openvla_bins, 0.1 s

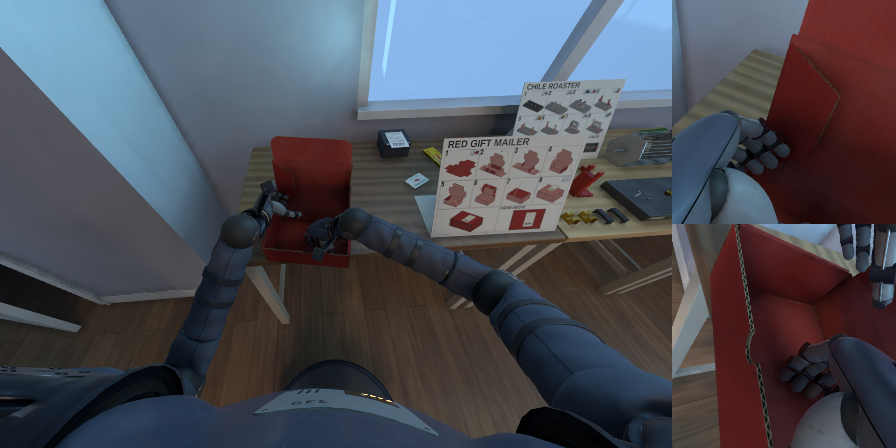R -47 75 689, 0 62 79, -76 -51 40, 62, tips 15 9 124, 21 87 125, 4 84 125, -13 85 122, -27 87 109. L -131 -51 651, 59 5 81, 61 62 -49, 61, tips 15 -9 124, 21 -87 125, 4 -84 125, -12 -85 122, -27 -87 109. Base. Head 5 52. Camera 1405, 0 -62 -79

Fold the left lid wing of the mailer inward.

128 128 128 128 128 128 125 128 127 128 128 128 128 128 128 128 128 128 128 128 128 128 121 137 116 124 126 137 166 128 128 128 128 128 128 128 128 128 128 128 128 128 128 128 128 128 128 128 128
